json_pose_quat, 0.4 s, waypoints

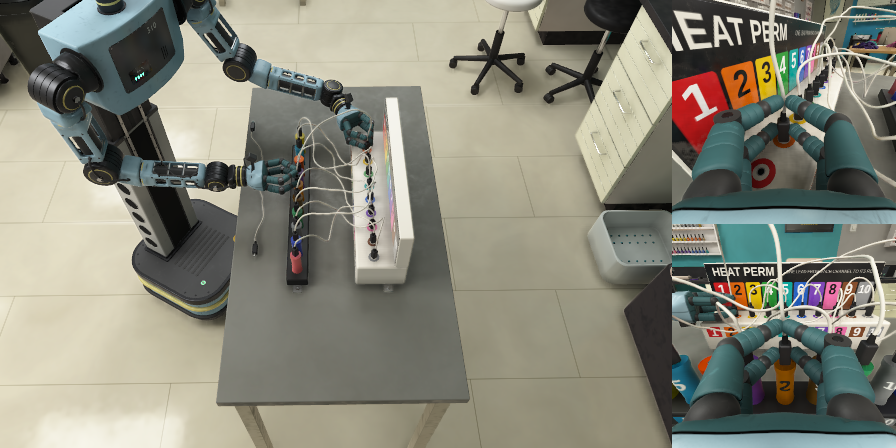R 510 46 142, 86 51 0, 51 -86 0, 0, tips 19 -7 129, 19 5 129, -19 14 132, -19 -12 132. L 620 284 128, 85 -52 -7, -53 -85 -3, 0, tips 18 8 130, 19 -8 129, -19 -13 132, -19 12 131. Base. Camera 1104 -764 1306, -28 50 -82, 87 49 0
{"right": {"position": [0.510, 0.046, 0.142], "rotation": [0.185, -0.682, -0.187, -0.682], "gripper": 0.000, "thumb": [0.019, -0.007, 0.129], "index": [0.019, 0.005, 0.129], "middle": [-0.019, 0.014, 0.132], "ring": [-0.019, -0.012, 0.132]}, "left": {"position": [0.620, 0.284, 0.128], "rotation": [0.176, 0.701, -0.210, 0.659], "gripper": 0.000, "thumb": [0.018, 0.008, 0.130], "index": [0.019, -0.008, 0.129], "middle": [-0.019, -0.013, 0.132], "ring": [-0.019, 0.012, 0.131]}, "base": [0.000, 0.000, 0.000]}

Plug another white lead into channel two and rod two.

{"right": {"position": [0.510, 0.046, 0.140], "rotation": [0.185, -0.687, -0.188, -0.677], "gripper": 0.015, "thumb": [0.019, -0.019, 0.131], "index": [0.019, 0.019, 0.131], "middle": [-0.019, 0.019, 0.131], "ring": [-0.019, -0.019, 0.131]}, "left": {"position": [0.620, 0.284, 0.125], "rotation": [0.178, 0.706, -0.210, 0.653], "gripper": 0.013, "thumb": [0.018, 0.020, 0.131], "index": [0.019, -0.019, 0.131], "middle": [-0.019, -0.019, 0.131], "ring": [-0.019, 0.019, 0.131]}}
